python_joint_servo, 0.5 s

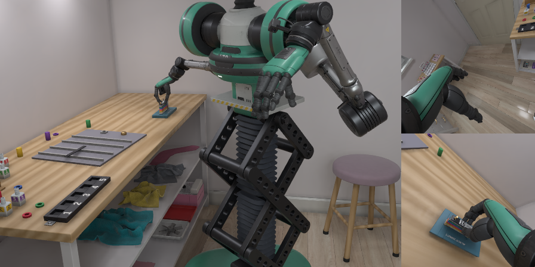R joints -47 20 89 69 79 -59 -48, -118 -753 70, 2 -4 -100, 63 -78 4, 9, tips 14 34 125, 24 59 125, 6 59 125, -10 43 56, -22 42 51. L joints -4 44 50 138 65 -109 9, 321 404 333, 0 0 -100, -100 0 0, 96, tips 15 12 123, 21 -106 124, 4 -106 125, -13 -107 122, -28 -104 102. Torso joints 298. Base. Camera 1012 1027 576, -58 -75 -31, -79 62 -4
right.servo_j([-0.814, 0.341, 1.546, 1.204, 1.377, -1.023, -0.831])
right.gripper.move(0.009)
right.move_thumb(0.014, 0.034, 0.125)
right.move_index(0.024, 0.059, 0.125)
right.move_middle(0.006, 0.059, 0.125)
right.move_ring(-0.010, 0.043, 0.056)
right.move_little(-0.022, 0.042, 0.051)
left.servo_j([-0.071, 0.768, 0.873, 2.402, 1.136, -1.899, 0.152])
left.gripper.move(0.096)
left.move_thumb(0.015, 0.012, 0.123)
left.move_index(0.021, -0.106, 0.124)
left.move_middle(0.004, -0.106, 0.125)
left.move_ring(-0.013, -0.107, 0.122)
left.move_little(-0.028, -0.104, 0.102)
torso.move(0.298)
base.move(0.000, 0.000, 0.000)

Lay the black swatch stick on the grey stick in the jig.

right.gripper.move(0.017)
right.move_thumb(0.014, 0.029, 0.125)
right.move_index(0.024, 0.064, 0.125)
right.move_middle(0.006, 0.064, 0.126)
right.move_ring(-0.010, 0.043, 0.055)
